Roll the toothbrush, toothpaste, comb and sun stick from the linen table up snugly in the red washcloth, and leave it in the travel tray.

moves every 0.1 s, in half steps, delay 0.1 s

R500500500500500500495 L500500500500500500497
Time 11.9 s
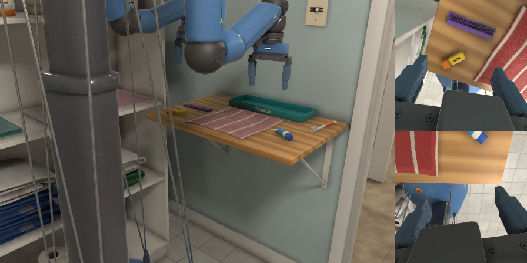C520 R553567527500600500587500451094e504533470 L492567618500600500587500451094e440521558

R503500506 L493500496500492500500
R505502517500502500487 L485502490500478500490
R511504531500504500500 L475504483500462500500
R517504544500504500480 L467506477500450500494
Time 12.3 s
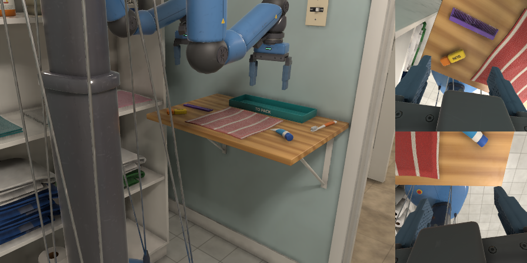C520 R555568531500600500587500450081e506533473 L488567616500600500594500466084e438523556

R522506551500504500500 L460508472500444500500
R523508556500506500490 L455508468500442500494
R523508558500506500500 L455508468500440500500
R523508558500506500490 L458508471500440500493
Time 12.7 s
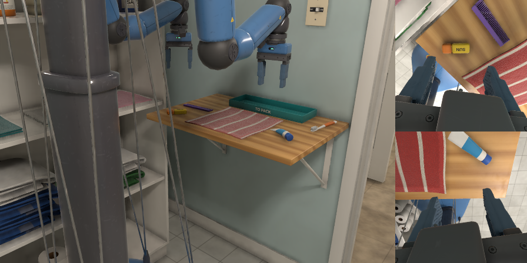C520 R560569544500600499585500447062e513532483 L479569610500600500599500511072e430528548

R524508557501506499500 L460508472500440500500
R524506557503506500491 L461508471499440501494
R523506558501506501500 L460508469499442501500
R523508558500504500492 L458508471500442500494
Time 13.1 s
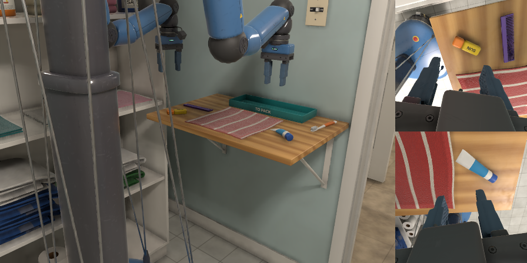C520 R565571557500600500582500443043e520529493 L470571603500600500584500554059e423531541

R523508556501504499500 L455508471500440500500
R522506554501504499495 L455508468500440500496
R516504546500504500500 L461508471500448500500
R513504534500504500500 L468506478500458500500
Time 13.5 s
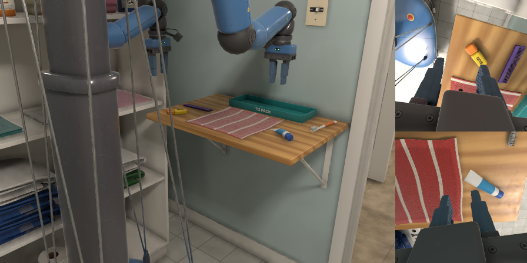C520 R570573568500600499580500440030e526525503 L460573597500600500553500585049e416533532

R509502521 L480504485500474500500
L494502494500490500500
hold
R500500500
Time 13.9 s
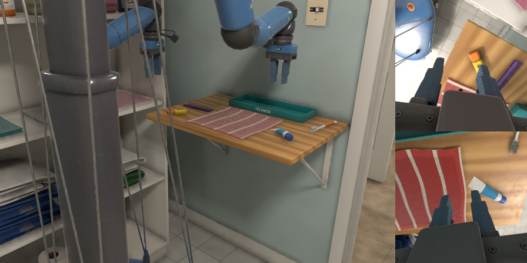C520 R571573571500600500579500439030e527524505 L458574595500600500542500591049e415533530

hold
B502500498
B507498494
B513497488
L503500503 B519495482
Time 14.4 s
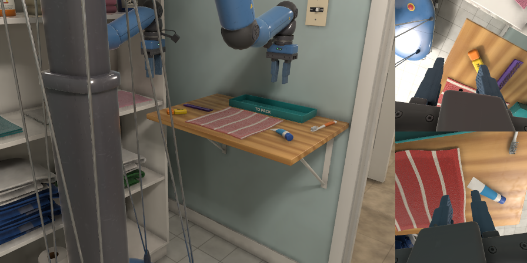C520 R574573571500600500578500438030e530524506 L462573596501600500544499590049e418533533

R506504503 B525494477
B529493474
B531493472
B531492470
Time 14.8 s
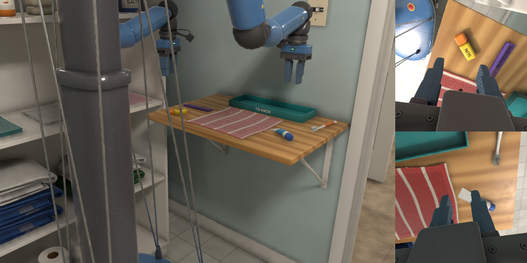C520 R588574570500600500574500433030e540524509 L477573604500600500550500586049e431533544

B531492470
B529492472
B527493475
B523494479
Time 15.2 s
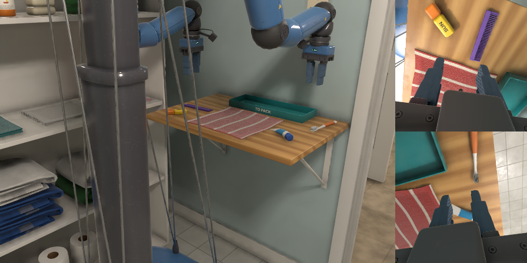C520 R606574567500600500568500426030e552524510 L498574611500600500558500582049e446533555

B517496484
B511498489
L494498497
hold
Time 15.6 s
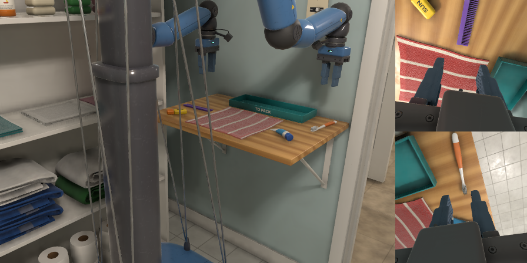C520 R615574566499600500564500423030e557524511 L510574614500600500561500579049e453533560

hold
hold
hold
hold
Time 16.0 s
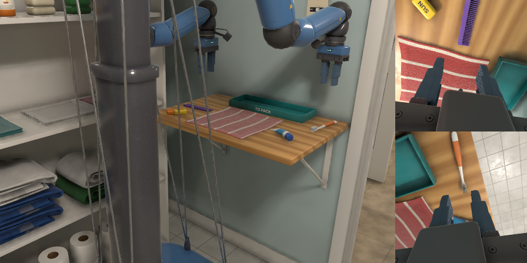C520 R613573565500600500564500423030e556524510 L508573613500600500561500579049e452533559

hold
hold
hold
hold
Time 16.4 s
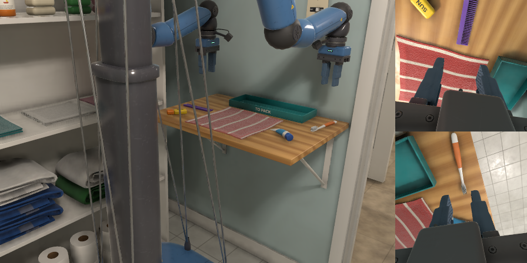C520 R614574566500600500564500423030e557524511 L509574613500600500561500579049e452533559

hold
R500506500e500506500 L500506500e500506500
R501522501e500520500 L501520501e500520500
R500536500e500534500 L500536500e500534500
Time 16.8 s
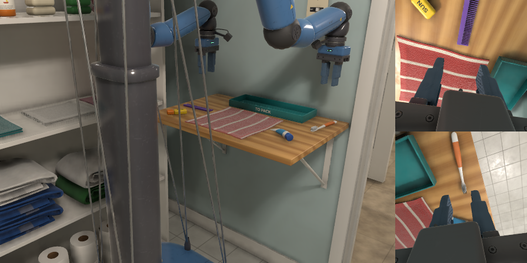C520 R614575565500600500564500423030e556526511 L508575613500600500561500579049e452535559

R500546500e500540500 L500546500e499540499
R500548500e500540500 L500548500e499540499
R500544500e500540500 L499544499e499540499
R499538499e500540500 L499540499e500540500
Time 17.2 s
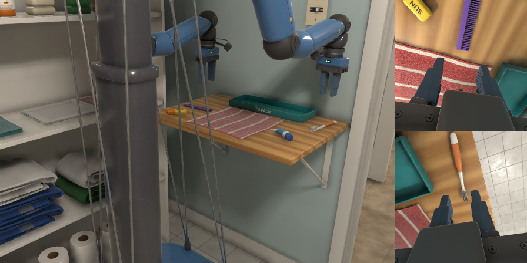C520 R614585566500600500564500423030e556535510 L508585613500600500561500579049e452544559

R499536499e500540500 L500536500e500540500
R500538500e500540500 L500536500e501540501
R500534500e500540500 L500534500e501540501
R500524500e501538501 L500524500e503538503
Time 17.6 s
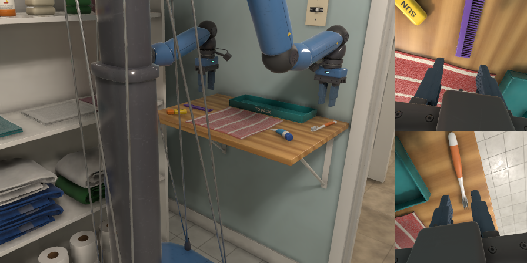C520 R614594565500600500564500423030e556544510 L508594613500600500561500579049e452553559

hold
hold
L500500500
hold
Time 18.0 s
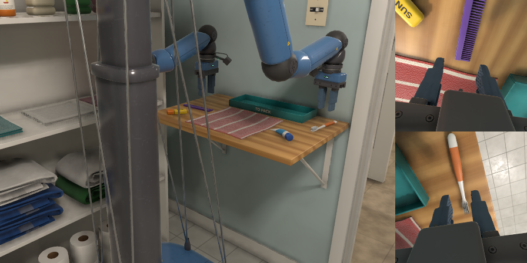C520 R614596566500600500564500423030e557546511 L508596613500600500561500579049e452555559

hold
L487514512
L474526525
L468534530
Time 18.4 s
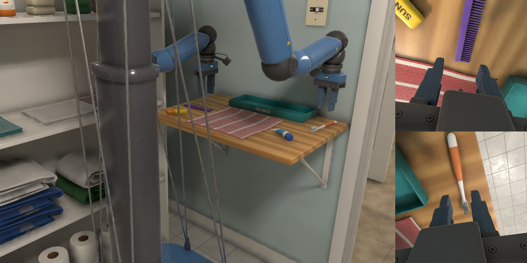C520 R614596565500600500564500423030e557546511 L506598615500600500561500579049e452555559

L468540530500502500500
L474542525
L481538518
L491524508
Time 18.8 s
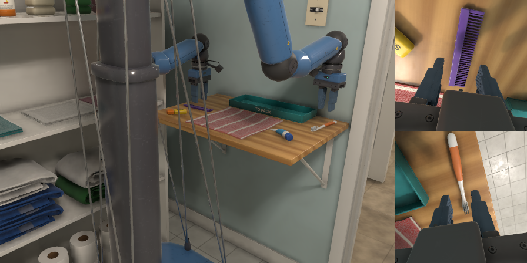C520 R614596565500600500564500423030e557546511 L500607621500600499562500579049e451555559

hold
hold
L500498500
hold
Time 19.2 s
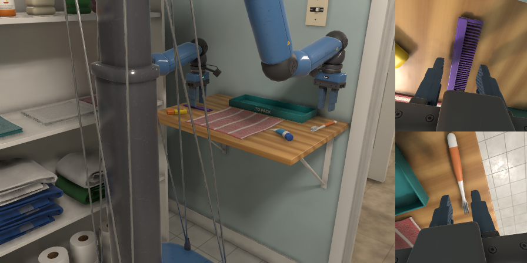C520 R614596565500600500564500423030e557546511 L500609622500600500562500578049e451555559

hold
L501508501
L501516501
L500518500
L500518500500500500477
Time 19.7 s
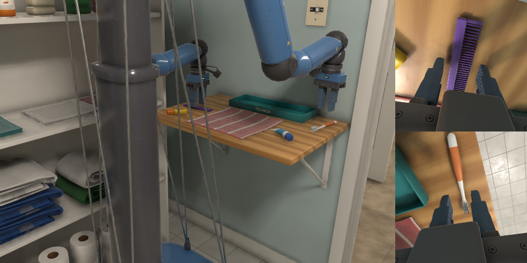C520 R614596565500600500564500423030e557546511 L500611622500600500562500579049e451555559

hold
hold
hold
hold
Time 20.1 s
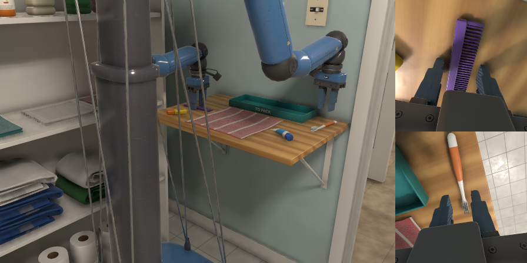C520 R614596565500600500564500423030e557546511 L500613622500600500562500579044e451555559

hold
L499500499
hold
R500504500 L500496500500500500494
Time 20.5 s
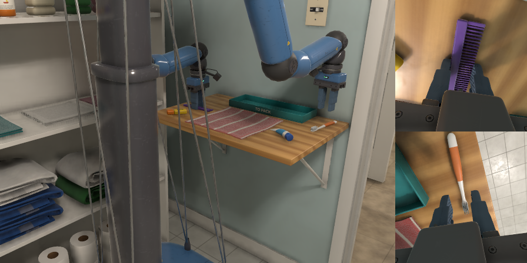C520 R614596565500600500564500423030e557546511 L500613622500600500562500579031e451555559

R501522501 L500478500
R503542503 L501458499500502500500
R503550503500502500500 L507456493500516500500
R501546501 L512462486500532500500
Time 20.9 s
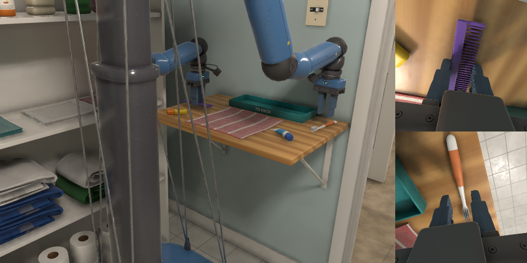C520 R614604566500600500564500423030e557546511 L500606621500600500566500575031e451555559

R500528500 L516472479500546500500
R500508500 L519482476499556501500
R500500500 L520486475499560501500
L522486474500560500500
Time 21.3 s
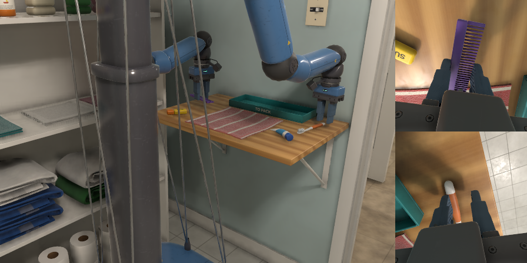C520 R614608566500600500564500423030e557546511 L505601616500600500593500537031e451555559

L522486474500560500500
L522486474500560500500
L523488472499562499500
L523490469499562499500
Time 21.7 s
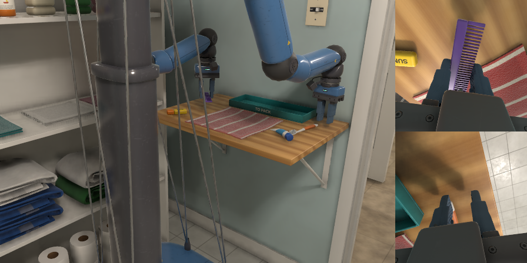C520 R614608566500600500564500423030e557546511 L510598610500600500600500496031e451555558

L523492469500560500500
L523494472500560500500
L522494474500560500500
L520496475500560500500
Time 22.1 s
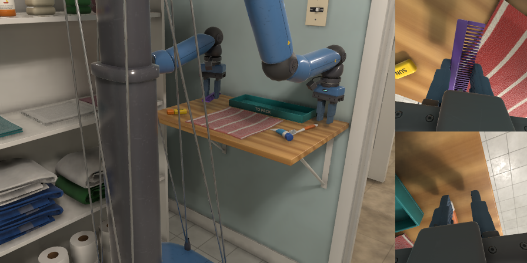C520 R614608566500600500564500423030e557546511 L515597604500600500587500451031e452555558

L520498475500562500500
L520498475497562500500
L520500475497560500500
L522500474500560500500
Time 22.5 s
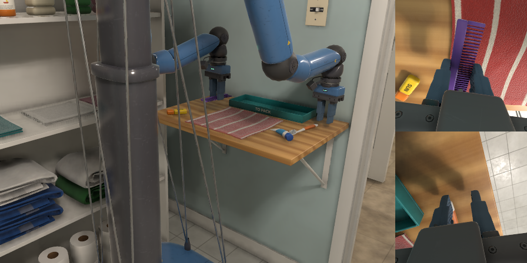C520 R614608566500600500564500423030e557546511 L519596598500600500555500417031e453555558

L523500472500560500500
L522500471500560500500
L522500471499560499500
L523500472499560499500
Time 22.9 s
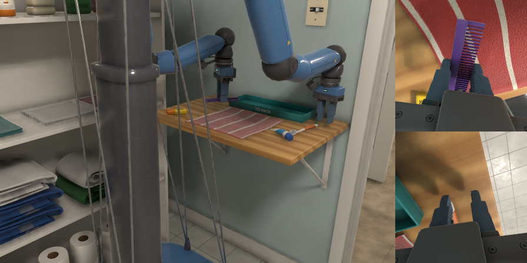C520 R614608566500600500564500423030e557546511 L524597592500600500511500401031e454555558

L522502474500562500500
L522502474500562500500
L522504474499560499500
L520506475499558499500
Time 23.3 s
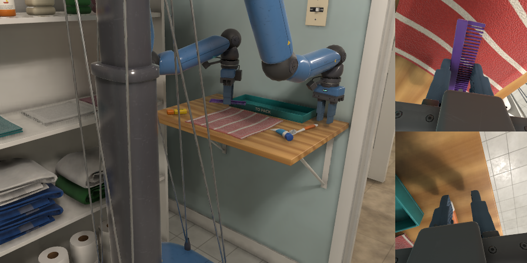C520 R614608566500600500564500423030e557546511 L530597585500600499459499409031e457555558

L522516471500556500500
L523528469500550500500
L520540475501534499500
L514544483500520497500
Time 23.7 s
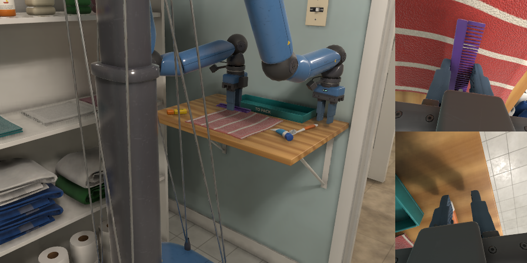C520 R614608566500600500564500423030e557546511 L534603580500600500433500425031e458555558

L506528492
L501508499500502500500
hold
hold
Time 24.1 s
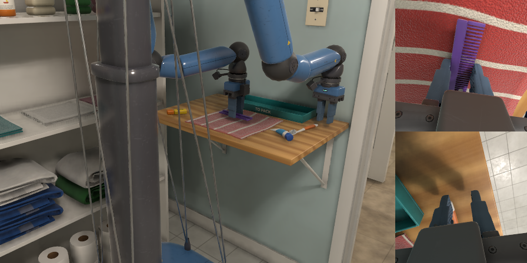C520 R614608566500600500564500423030e557546511 L535607579500600500430500428031e458555558

R500480500
R499462499
R485452493 L499500499
R466454485
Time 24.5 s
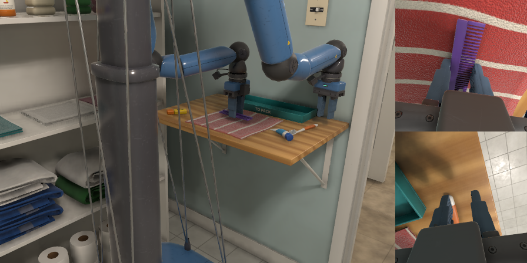C520 R613601565500600500564500423030e556547510 L535607579500600500430500428031e458555558

R445470475
R429492466500500500500
R430522467
R443544472
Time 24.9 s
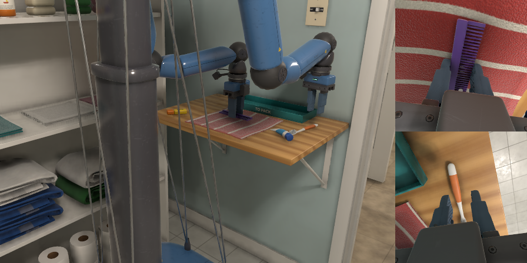C520 R599599559500600500564500423030e545552501 L535607579500600500430500428031e458555558

R464550482
R480542491
R492524497
hold
